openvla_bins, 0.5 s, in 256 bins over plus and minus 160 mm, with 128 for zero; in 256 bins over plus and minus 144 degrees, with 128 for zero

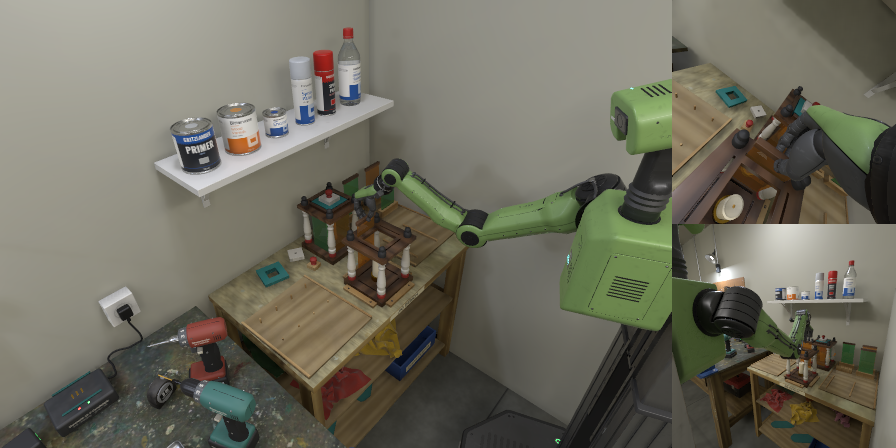R 101 -24 1398, 6 81 58, -76 -34 55, 7, tips 16 35 124, 23 58 125, 5 57 125, -10 38 59. Base. Camera 1067, -5 -81 -58

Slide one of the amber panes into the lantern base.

128 136 134 128 128 128 0 128 128 128 128 128 128 128 128 128 128 128 128 128 128 128
